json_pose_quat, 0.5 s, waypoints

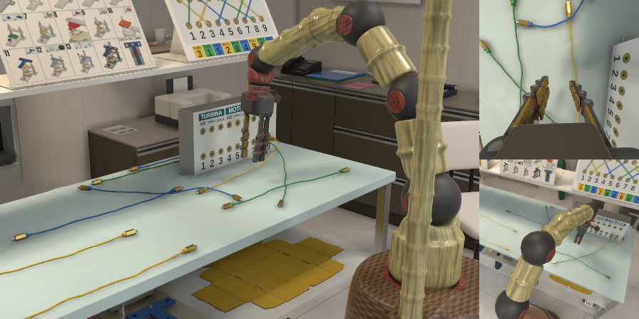R 655 -131 906, 2 14 -99, 100 -3 1, 44. Base. Camera -499 1280 1467, 62 -73 -30, -76 -65 0
{"arm": {"position": [0.655, -0.131, 0.906], "rotation": [0.045, -0.715, -0.695, -0.054], "gripper": 0.044}, "base": [0.000, 0.000, 0.000]}

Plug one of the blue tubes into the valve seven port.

{"arm": {"position": [0.624, -0.050, 0.895], "rotation": [0.053, -0.474, -0.878, -0.033]}}
